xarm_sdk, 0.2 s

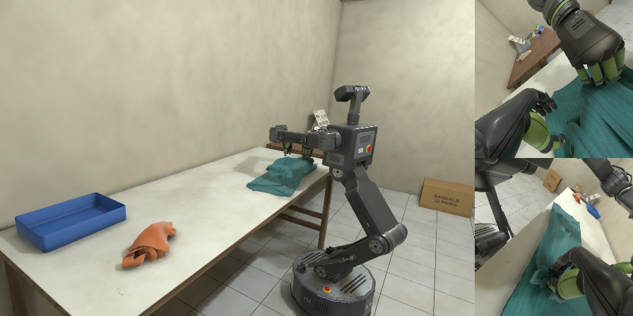R 411 -178 889, 0 2 -100, -23 97 2, 2, tips 16 42 122, 20 60 126, 4 57 125, -13 53 123, -28 53 109. L 546 -94 906, 1 -2 -100, -31 95 -2, 51, tips 13 -14 124, 22 -80 126, 4 -80 125, -12 -80 121, -28 -82 109. Base. Camera -804 1565 1438, 73 -63 -27, -64 -76 5
right.set_servo_cartesian([411.1, -178.0, 888.9, 178.8, 0.5, -166.8])
right.set_gripper_position(15)
right.move_thumb(16.3, 42.1, 122.3)
right.move_index(19.7, 60.2, 126.1)
right.move_middle(4.1, 57.5, 125.5)
right.move_ring(-12.9, 53.3, 122.6)
right.move_little(-27.7, 53.4, 109.2)
left.set_servo_cartesian([546.3, -94.4, 906.1, -178.8, 0.4, -162.1])
left.set_gripper_position(450)
left.move_thumb(13.4, -14.2, 124.4)
left.move_index(21.9, -80.1, 126.0)
left.move_middle(3.6, -80.0, 125.4)
left.move_ring(-12.5, -79.8, 121.4)
left.move_little(-27.8, -81.8, 108.9)
base.move(0.0, 0.0, 0.0)

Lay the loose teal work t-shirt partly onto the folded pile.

right.set_servo_cartesian([411.0, -178.2, 888.8, 178.8, 0.5, -166.9])
right.set_gripper_position(0)
right.move_thumb(19.3, 68.7, 108.5)
right.move_index(19.7, 39.1, 117.2)
right.move_middle(4.3, 47.8, 120.7)
right.move_ring(-12.6, 51.6, 122.0)
right.move_little(-27.7, 53.8, 109.2)
left.set_servo_cartesian([539.6, -88.9, 903.9, -178.8, 0.4, -162.1])
left.set_gripper_position(508)
left.move_thumb(14.4, -10.2, 124.4)
left.move_index(21.8, -84.1, 126.0)
left.move_middle(3.6, -84.0, 125.4)
left.move_ring(-12.5, -83.8, 121.4)
left.move_little(-27.8, -85.8, 108.9)
base.move(-0.1, -0.1, 0.0)
